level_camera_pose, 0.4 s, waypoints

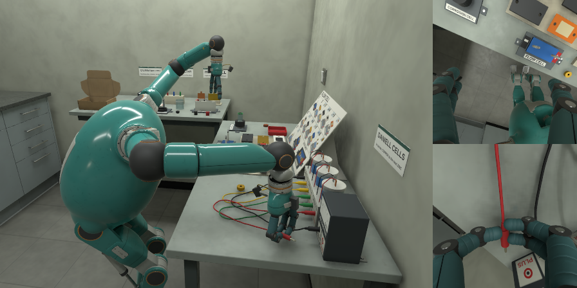R 176 512 629, 11 99 -1, 64 -6 77, 3, tips 0 -12 128, 12 7 129, -12 10 130. L 1 293 1432, -1 100 0, 22 0 -98, 126, tips 0 75 145, 12 -74 147, -12 -74 147. Base. Camera 535, 0 37 93, 100 0 0
R544628407511599499564494577003t500500500i500500500m500500500 L500573608499600500522500402126t500500500i500500500m500500500 B500500500

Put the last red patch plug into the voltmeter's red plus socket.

R548624404513597520520478595000t500520485i500483489m500481488
